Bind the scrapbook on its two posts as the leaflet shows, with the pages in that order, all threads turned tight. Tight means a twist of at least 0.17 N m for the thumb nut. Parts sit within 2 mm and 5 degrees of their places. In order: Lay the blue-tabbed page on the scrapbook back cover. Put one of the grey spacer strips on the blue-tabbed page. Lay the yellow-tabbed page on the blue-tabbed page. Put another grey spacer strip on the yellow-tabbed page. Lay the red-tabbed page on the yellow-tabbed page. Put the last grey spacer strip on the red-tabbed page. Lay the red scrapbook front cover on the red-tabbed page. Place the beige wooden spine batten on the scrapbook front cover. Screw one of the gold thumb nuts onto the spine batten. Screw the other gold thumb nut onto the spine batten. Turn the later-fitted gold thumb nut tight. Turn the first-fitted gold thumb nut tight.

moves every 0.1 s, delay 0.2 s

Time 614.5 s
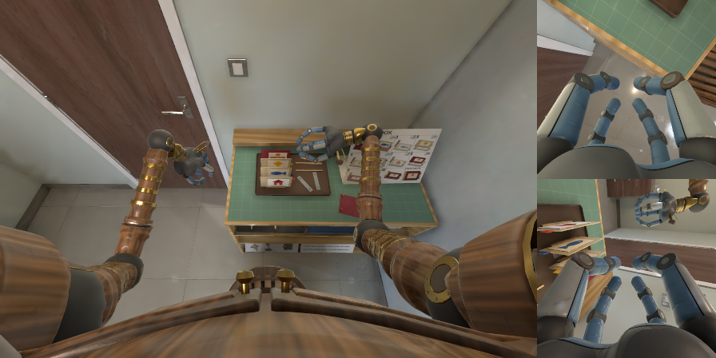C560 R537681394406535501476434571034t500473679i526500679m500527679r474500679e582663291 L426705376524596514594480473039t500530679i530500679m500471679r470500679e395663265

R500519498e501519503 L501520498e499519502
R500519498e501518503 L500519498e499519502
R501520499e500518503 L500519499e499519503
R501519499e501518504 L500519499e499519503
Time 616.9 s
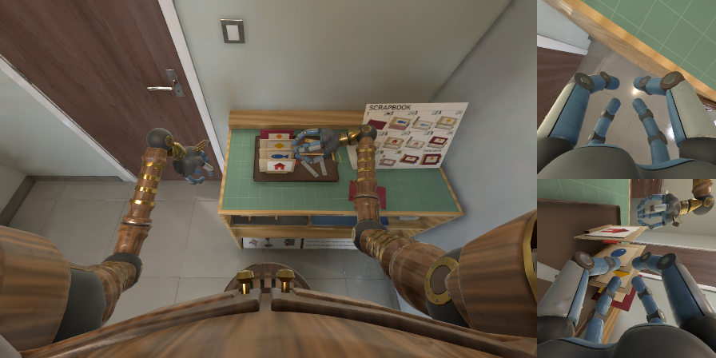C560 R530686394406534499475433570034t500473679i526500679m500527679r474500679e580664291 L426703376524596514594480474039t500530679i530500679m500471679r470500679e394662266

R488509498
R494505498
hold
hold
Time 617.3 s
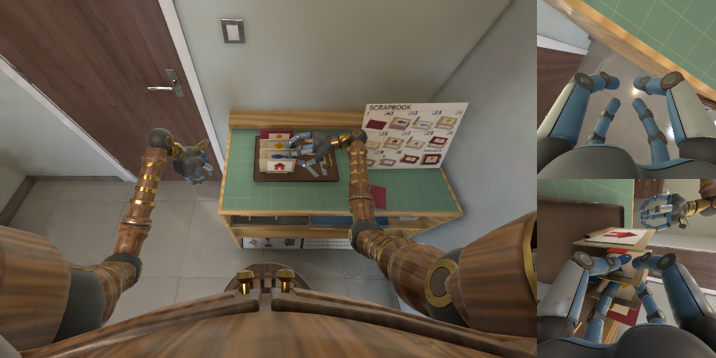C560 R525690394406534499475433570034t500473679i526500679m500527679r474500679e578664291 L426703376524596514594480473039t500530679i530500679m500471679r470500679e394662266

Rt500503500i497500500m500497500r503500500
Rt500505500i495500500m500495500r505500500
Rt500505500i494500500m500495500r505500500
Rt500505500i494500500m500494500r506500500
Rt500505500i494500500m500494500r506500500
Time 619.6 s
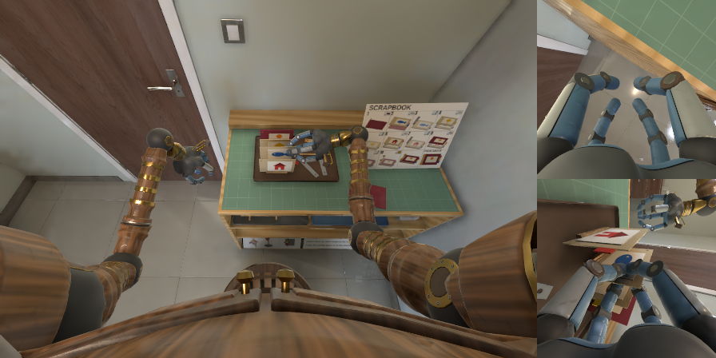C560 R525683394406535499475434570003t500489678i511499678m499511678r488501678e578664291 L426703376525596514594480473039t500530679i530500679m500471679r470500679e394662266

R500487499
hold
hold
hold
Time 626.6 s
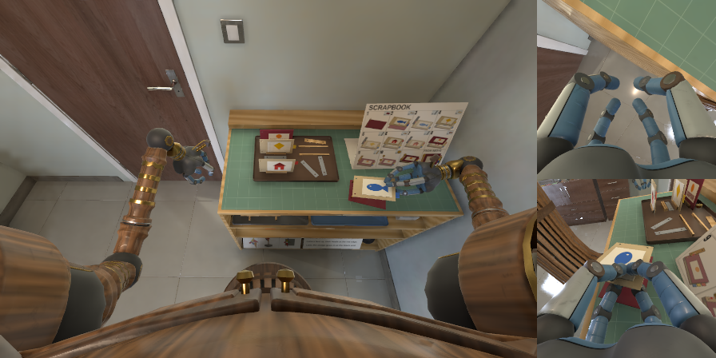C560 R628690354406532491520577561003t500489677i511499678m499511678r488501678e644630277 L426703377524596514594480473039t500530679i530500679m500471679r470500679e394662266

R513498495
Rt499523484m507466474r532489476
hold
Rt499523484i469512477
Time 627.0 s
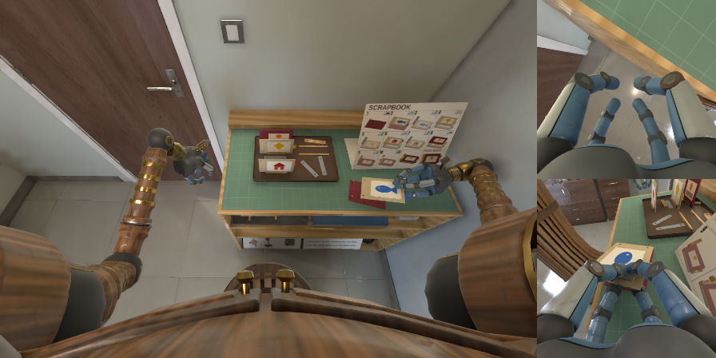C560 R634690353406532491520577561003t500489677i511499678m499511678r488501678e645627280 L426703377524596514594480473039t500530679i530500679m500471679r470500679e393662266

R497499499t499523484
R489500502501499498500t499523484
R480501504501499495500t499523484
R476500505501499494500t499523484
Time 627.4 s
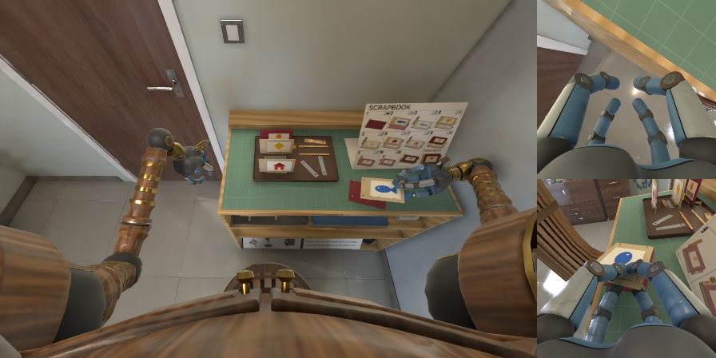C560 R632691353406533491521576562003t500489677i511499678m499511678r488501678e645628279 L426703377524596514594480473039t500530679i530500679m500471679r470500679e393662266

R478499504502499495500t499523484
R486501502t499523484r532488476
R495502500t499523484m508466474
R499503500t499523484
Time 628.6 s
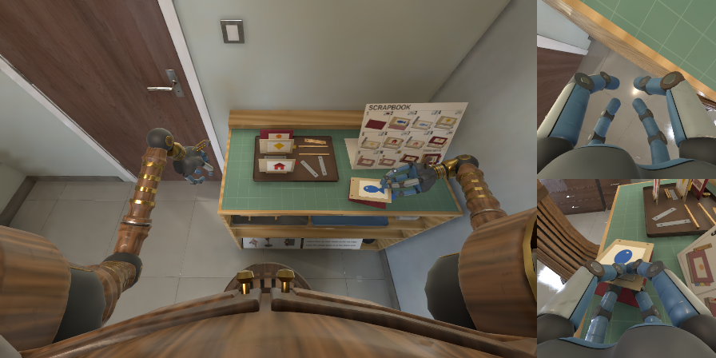C560 R625696356409540490525573563003t500489677i511499678m499511678r488501678e643632276 L426703377524596514594480473039t500530679i530500679m500471679r470500679e394662267

R498505499t498522484i468515476
R498503499t498522484r533487475
Rt498522484
Rt498522485
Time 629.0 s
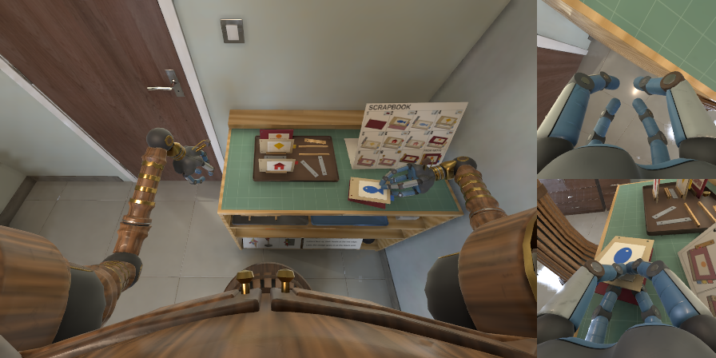C560 R624697356408539491524573564003t500489677i512498678m499512678r488501679e643632276 L426703377524596514594480473039t500530679i530500679m500471679r470500679e393662267

Rt498522485m509466473
Rt498522485i468516477
R497497499t498522485
R497493499t498522484i468517476
R498491499t498522485
R499491499t498522484
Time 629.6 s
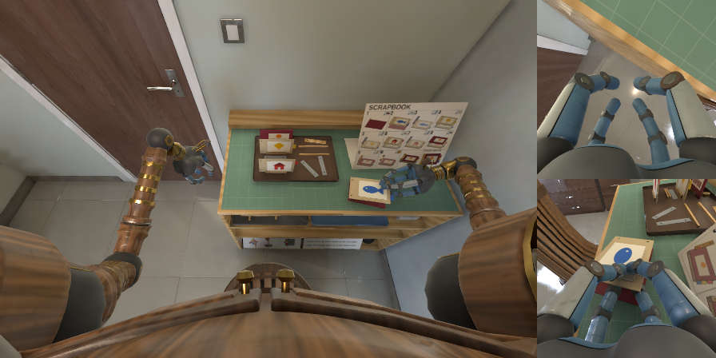C560 R624696356408539491525573564003t500489677i512498678m499512678r488501678e643632275 L426703377524596514594480473039t500530679i530500679m500471679r470500679e393662267

R499490499t498522485r533486475
R500490499t498522485
R500490499t498522485i469516477
R501490498t498522485
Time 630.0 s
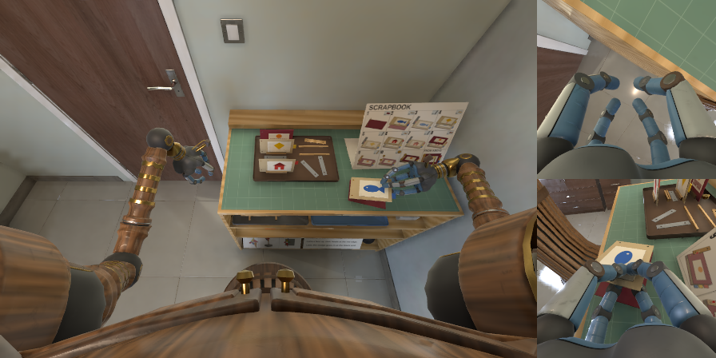C560 R624693356409540490525573563003t500489677i511500678m499512678r488501678e645631273 L426703377524596514594480473039t500530679i530500679m500471679r470500679e393662266

R509492496t498522485
R518496494t498522485
R522498493t498522485
R520499493t498522485
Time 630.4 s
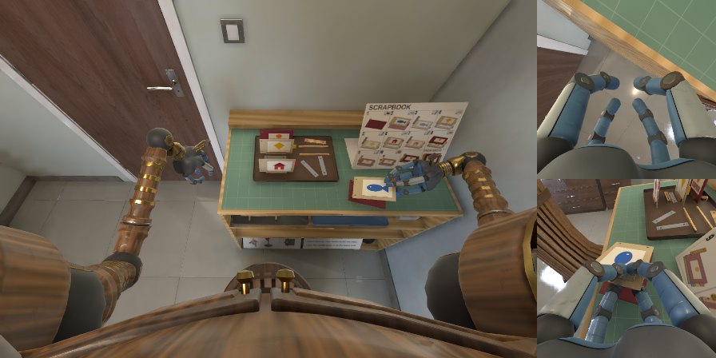C560 R629690354409541490526573563003t500489677i511500678m499512678r488501678e646629273 L426703377524596514594480473039t500530679i530500679m500471679r470500679e394662267

R512499496t498522485
Rt498522485
Rt498522485
Rt498522485
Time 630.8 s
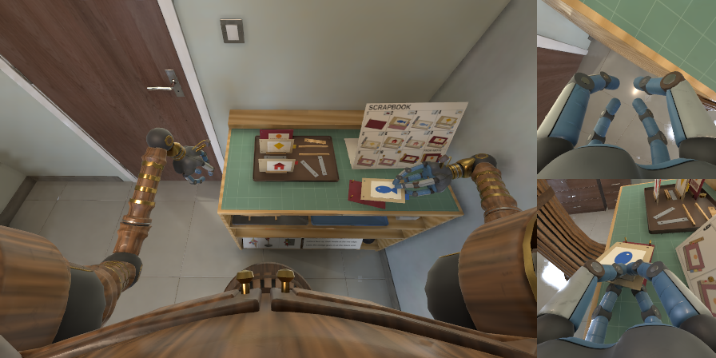C560 R634690353409540490525573563003t500489677i511500678m499512678r488501678e647627276 L426703377524596514594480473039t500530679i530500679m500471679r470500679e393662266

R497499499t498522485e502496502
R489500501t498522485e503496499
R480500504t498522485e501499497
R476501505501500499500t498522484m510465472e499503496
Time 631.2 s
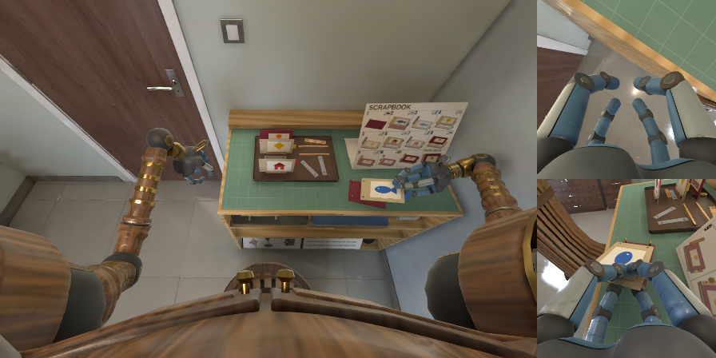C560 R633690353409540490526573563003t500489677i511500678m499512678r488501678e648626275 L426703377524596514594480473039t500530679i530500679m500471679r470500679e393662266

R477501505t498522484e497505496
R485501502t498522485
R495502500t498522485
R500503499t498522485i470517477
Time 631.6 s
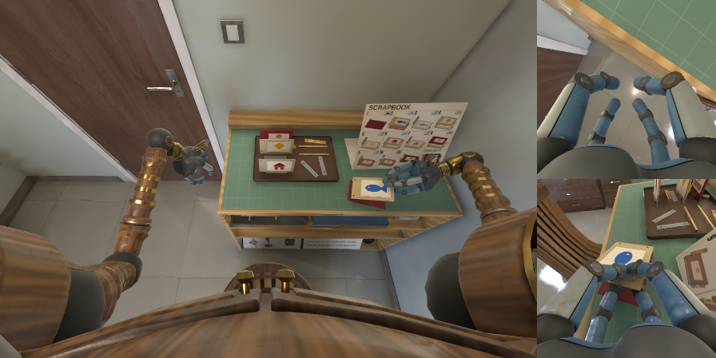C560 R624692355410542490526573564003t500489677i511500678m499512678r488501678e647628272 L426703377524596514594480473039t500530679i530500679m500471679r470500679e394662266

R500503499t498522485
R499503499t498522485
R499503499t498522485
R499504499t498522485
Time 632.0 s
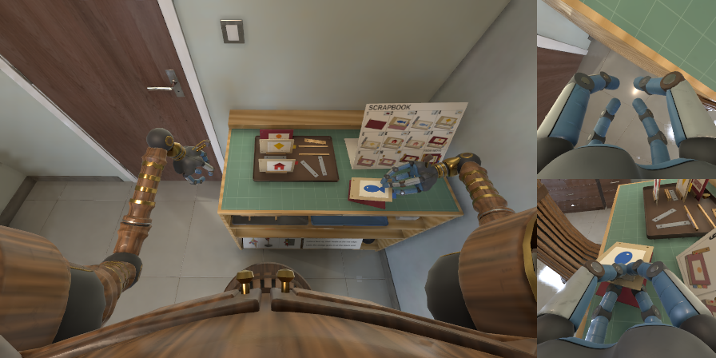C560 R624693356409541490526573564003t500489677i511500678m499512678r488501678e646629273 L426703377524596514594480473039t500530679i530500679m500471679r470500679e393662266

R499505499t498522485
R499505499t498522485
R499504499t498522485
R499504499t498522485
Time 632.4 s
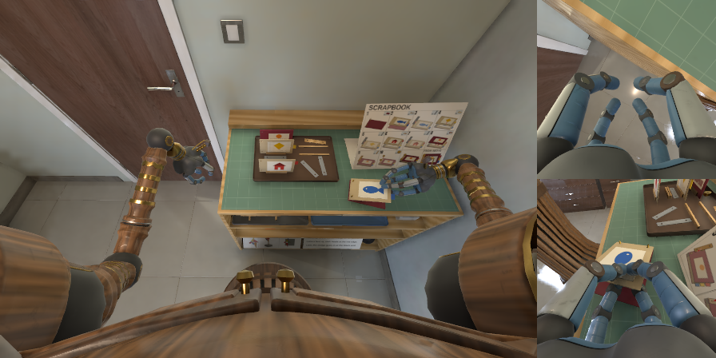C560 R624696356409541490526573564003t500489677i511500678m499512678r488501678e646629274 L426703377524596514594480473039t500530679i530500679m500471679r470500679e394662266

R499504499t498522485m511465472
R499503499t498522485r533485475
Rt498522485
Rt498522485
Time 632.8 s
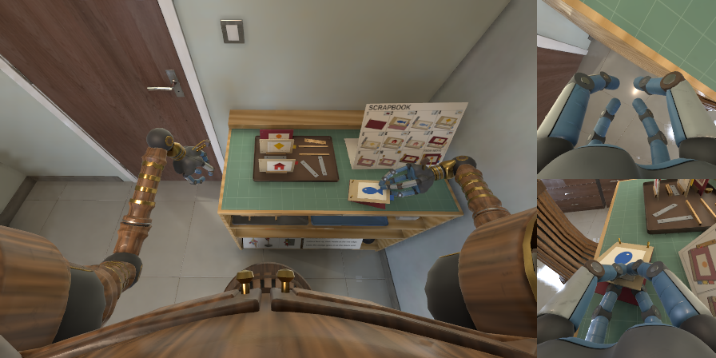C560 R624698356409541490526573564003t500489677i511500678m499512678r488501678e645630276 L426703377524596514594480473039t500530679i530500679m500471679r470500679e394662266

Rt498522485
Rt498517489i474509483m504472480r527492481
Rt499506497i492504496m503490495r509496495
Rt500499500i501500500m500501500r499500500
Rt500499500
Rt500499499i502501499m501501499r499499499
Rt500498499i502501499m501502499r499499499
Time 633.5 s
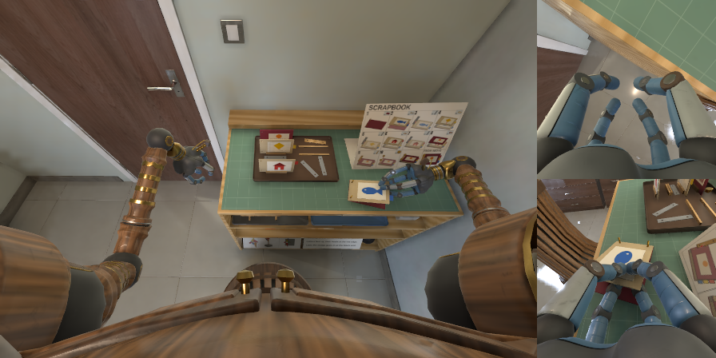C560 R624698356409541490526573564007t500487678i512499679m498513679r486502679e645630276 L426703377524596514594480473039t500530679i530500679m500471679r470500679e393662266

Rt500494500i507501500m501506500r494499500
Rt500490501i510501501m502510500r491498500
Rt500492501i509501501m501508500
Rt500497501i504501501m501504501
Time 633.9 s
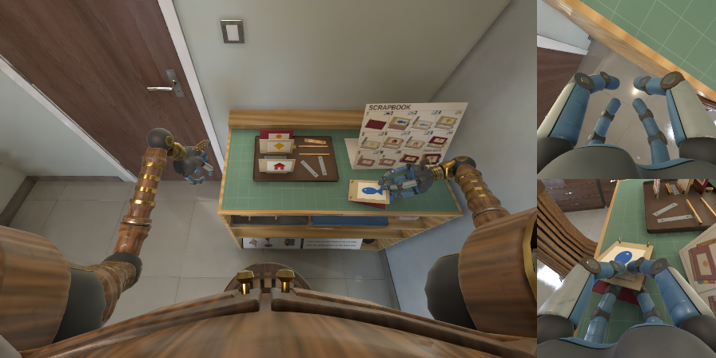C560 R624698356409541490526573564019t500480678i519499678m499519678r481501678e645630276 L426703377524596514594480473039t500530679i530500679m500471679r470500679e393662266

Rr499500500
R499499499
hold
R499500499
R499500499500500499500
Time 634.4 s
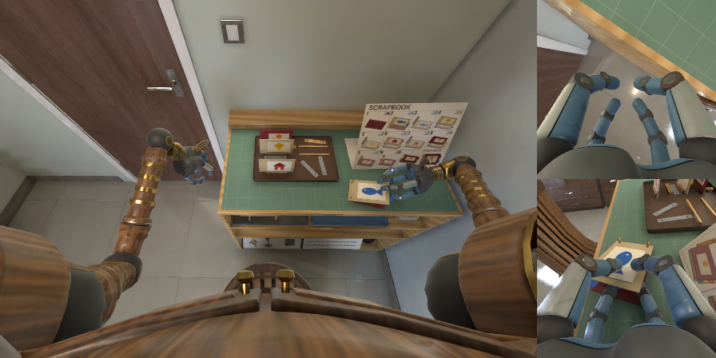C560 R624698356409541490526573564026t500477679i523500679m500523679r477500678e645630276 L426703377524596514594480473039t500530679i530500679m500471679r470500679e394662266

R503502498499500497500
R509503496499500494500
R511504495498500492500
R512504495498500492500
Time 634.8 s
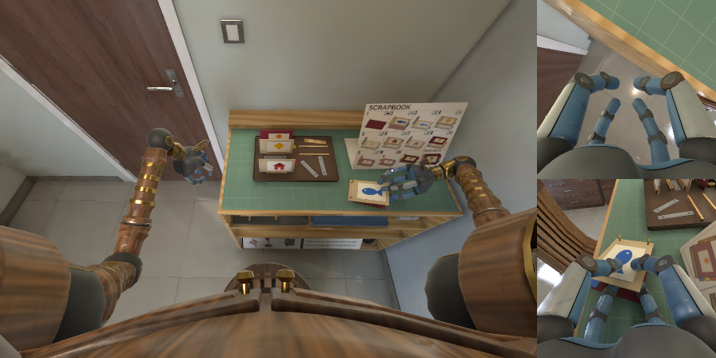C560 R626700355411545490529572563026t500477679i523500679m500523679r477500678e646629275 L426703376524596514594480473039t500530679i530500679m500471679r470500679e394662266

R514503495498500493500
R516502495498500494500e507489503
R518501494499499494500
R519497494499499494500
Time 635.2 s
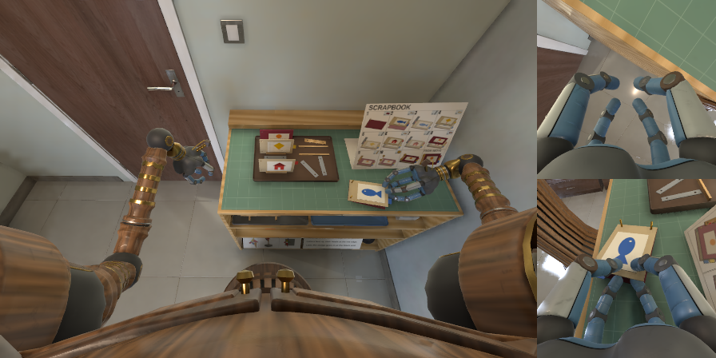C560 R633702353416554488537571560026t500477679i523500679m500523679r477500678e648626274 L426703377524596514594480473039t500530679i530500679m500471679r470500679e393662266

R515488495498500494500
R510477496498500492500
R507471496498500491500
R505472497498500493500
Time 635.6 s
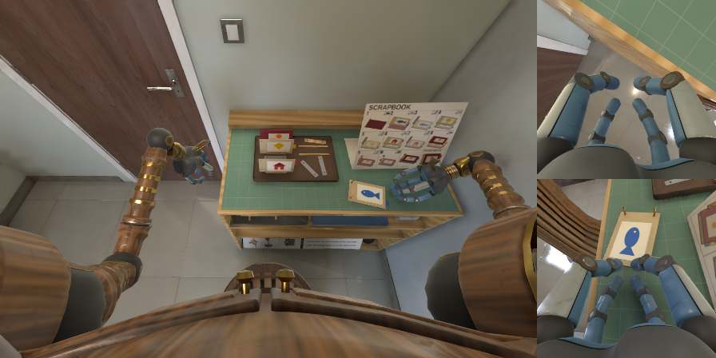C560 R640698351422562486543568559026t500477679i523500679m500523679r477500678e652621271 L426703376524596514594480473039t500530679i530500679m500471679r470500679e393662266

R503482498499500496500e508488497
hold
hold
hold
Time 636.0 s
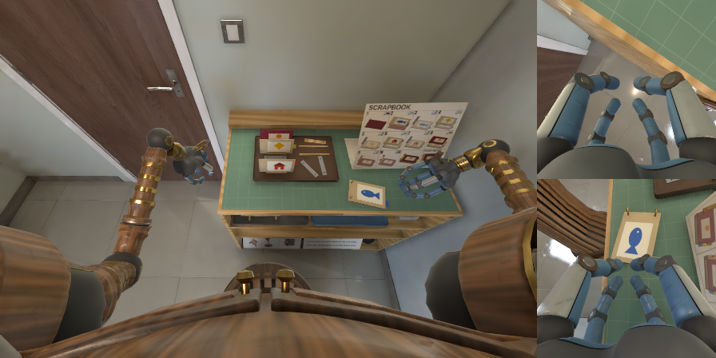C560 R642690351427567485548566558026t500477679i523500679m500523679r477500678e656617267 L426703377524596514594480473039t500530679i530500679m500471679r470500679e393662267

R485498506504494498500t500497500i503500500m500502500r498500501
R469497514507486496500t500492500i508500500m500508500r492500501
R459496520510480495500r493500500
R456495523512476494500m500505500e496495525
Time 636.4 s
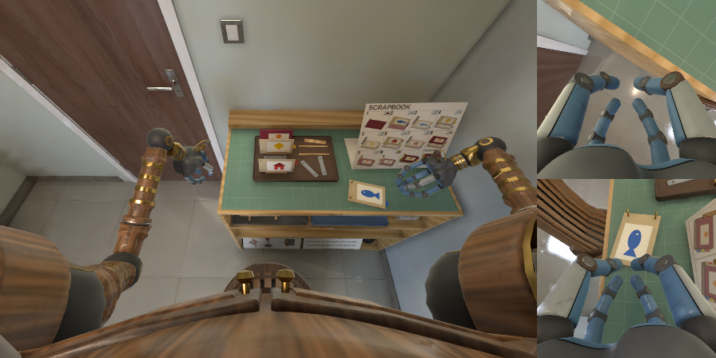C560 R635690354431570481544561566032t500474679i525500679m500525679r475500679e655617270 L426703377524596514594480473039t500530679i530500679m500471679r470500679e393662267

R455495523513474493500e497491527
R457494521514474493500
R459494519514474493500
R459495519514473493500
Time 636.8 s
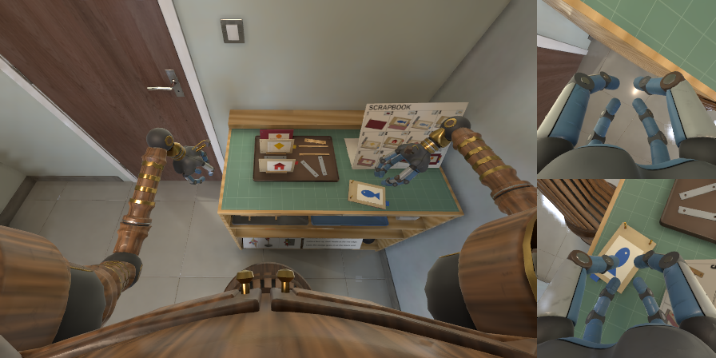C560 R617689363447580472519543588041t500470679i531500679m500530679r470500679e654614280 L426703376524596514594480474039t500530679i530500679m500471679r470500679e394662266

R459496519514473493500e493490529
R460496519514474493500
R460496518514474493500
R459498518515473493500
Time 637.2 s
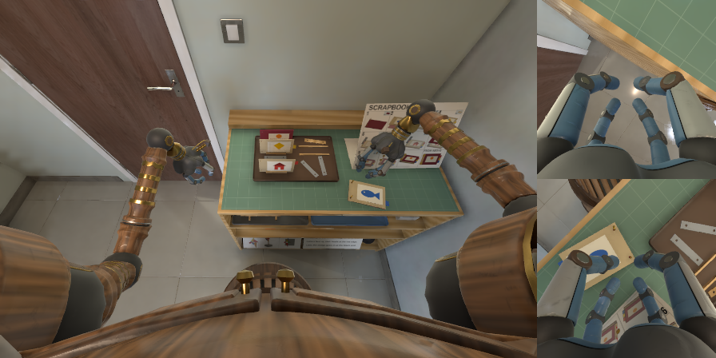C560 R601688372469591473483523596041t500469679i531500679m500530679r470500679e651611291 L426703376524596514594480474039t500530679i530500679m500471679r470500679e394662266

R459499518515473493500e488491529
R458500518514474493500e486490531
R456503520514475493500e483493532
R456507520513476493500e480497531
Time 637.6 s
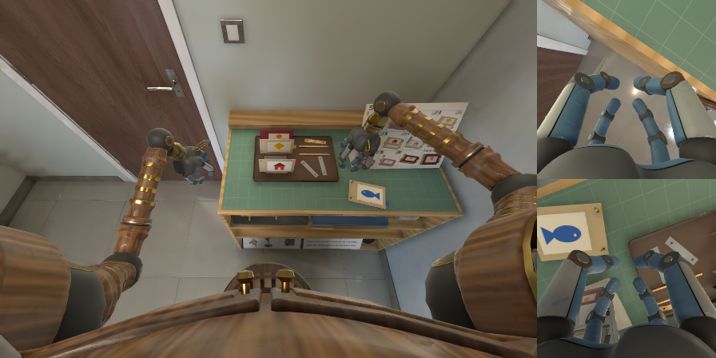C560 R584689381488598484447507584041t500469679i531500679m500530679r470500679e646607304 L426703376524596514594480473039t500530679i530500679m500471679r470500679e394662266

R462509517511480494500e480499527
R470510513508485496500e483501520
R483506507505492499500e490502510
R495502501502498500500
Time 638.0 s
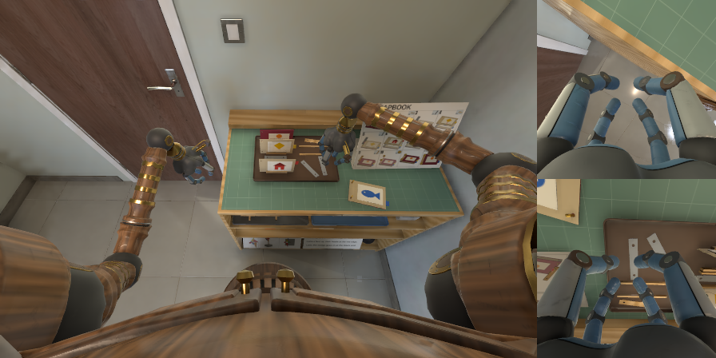C560 R568692390500600498424501564041t500469679i531500679m500530679r470500679e638605315 L426703376524596514594480474039t500530679i530500679m500471679r470500679e394662266

hold
hold
hold
R500499499
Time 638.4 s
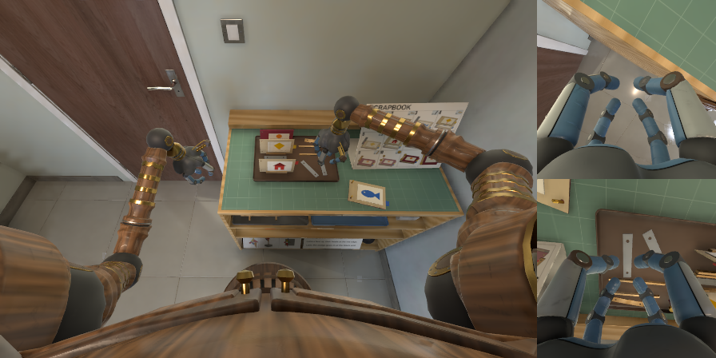C560 R566693390500600500422500563041t500469679i531500679m500530679r470500679e637606316 L426703376524596514594480473039t500530679i530500679m500471679r470500679e394662266

hold
R501499499
hold
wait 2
R499510499
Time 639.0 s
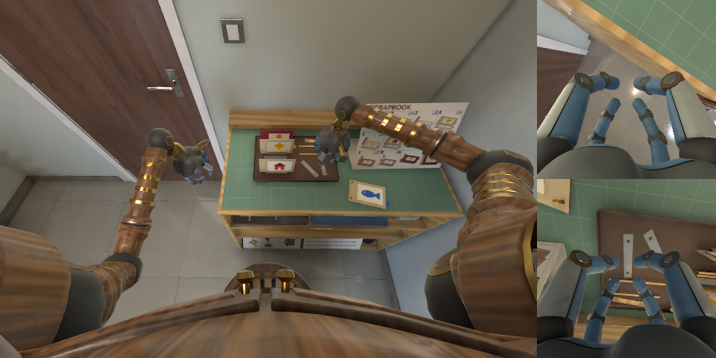C560 R567693390500600500422500563041t500469679i531500679m500530679r470500679e638606315 L426703376524596514594480473039t500530679i530500679m500471679r470500679e394662266

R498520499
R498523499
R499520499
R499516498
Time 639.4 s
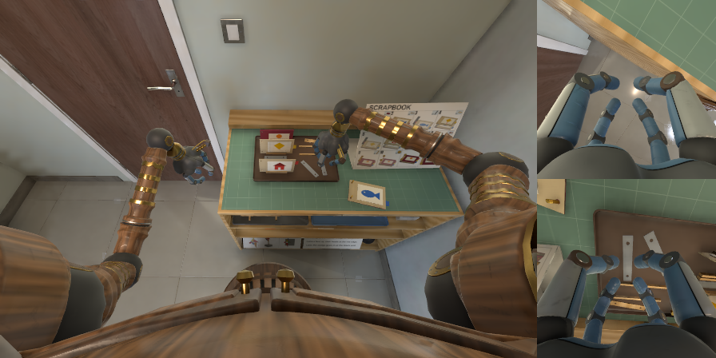C560 R566699390500600500422500563041t500469679i531500679m500530679r470500679e636610315 L426703376524596514594480473039t500530679i530500679m500471679r470500679e394662266

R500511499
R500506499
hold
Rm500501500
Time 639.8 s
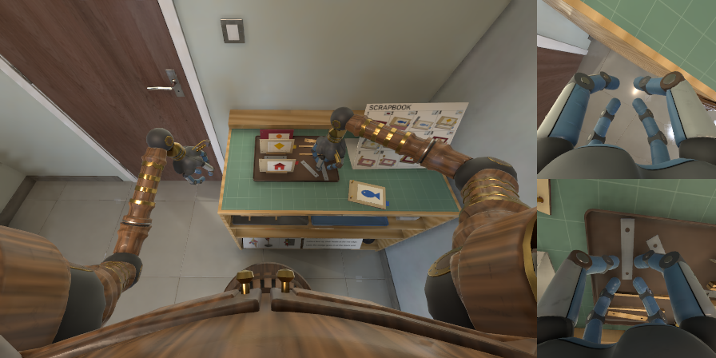C560 R566706390500600500422500563041t500469679i531500679m500530679r470500679e634613315 L426703376524596514594480473039t500530679i530500679m500471679r470500679e394662266

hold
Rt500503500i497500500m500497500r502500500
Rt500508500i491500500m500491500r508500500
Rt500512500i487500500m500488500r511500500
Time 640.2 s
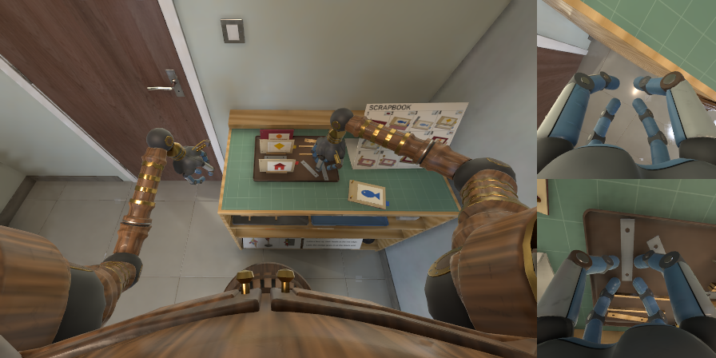C560 R566706390500600500422500563041t500470679i531500679m500530679r470500679e634613315 L426703376524596514594480473039t500530679i530500679m500471679r470500679e394662266

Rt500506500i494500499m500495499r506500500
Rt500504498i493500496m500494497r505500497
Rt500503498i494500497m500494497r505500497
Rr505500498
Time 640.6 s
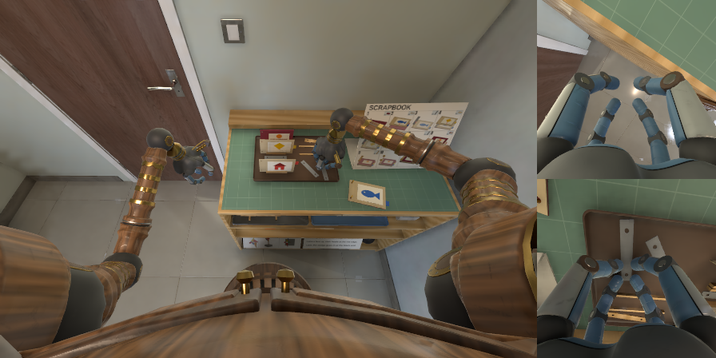C560 R566706390500600500422500563022t500480679i521500679m500522679r478500679e635613315 L426703376524596514594480473039t500530679i530500679m500471679r470500679e394662266

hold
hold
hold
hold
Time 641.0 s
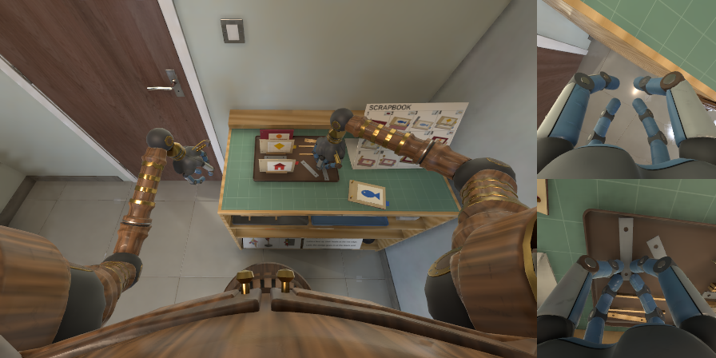C560 R566706390500600500422500563020t500480678i520502678m502519678r479498678e634613314 L426703376524596514594480473039t500530679i530500679m500471679r470500679e394662266

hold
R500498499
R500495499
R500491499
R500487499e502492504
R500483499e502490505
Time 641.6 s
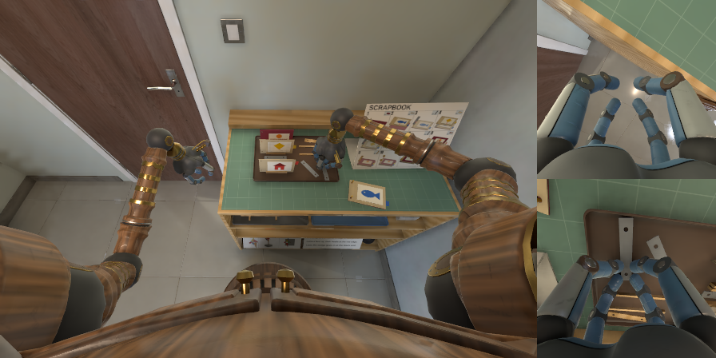C560 R566705390500600500422500563020t500480678i520502678m502519678r479498678e635612314 L426703376524596514594480473039t500530679i530500679m500471679r470500679e394662266

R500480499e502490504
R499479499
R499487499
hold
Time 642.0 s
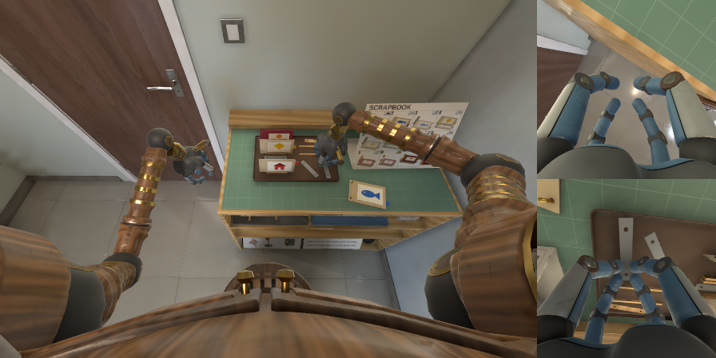C560 R566698390500600500422500563020t500480678i520502678m502519678r479498678e637608315 L426703376524596514594480473039t500530679i530500679m500471679r470500679e394662266

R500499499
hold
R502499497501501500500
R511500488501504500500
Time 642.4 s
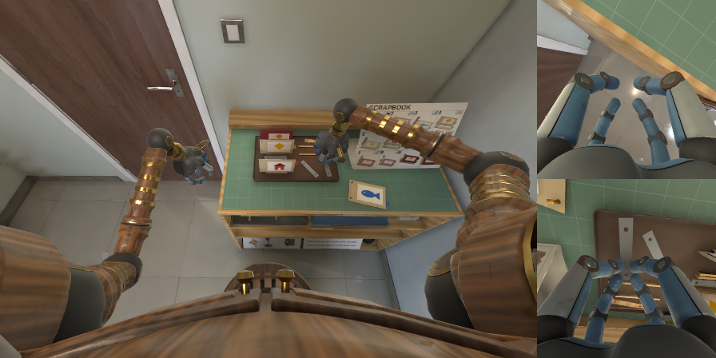C560 R566696390500600500422500563020t500480678i520502678m502519678r479498678e637607315 L426703376524596514594480473039t500530679i530500679m500471679r470500679e394662266

R523501478500508500500
R534503468500514501500
R539504462500517502500e527507454
R538503463500517502500
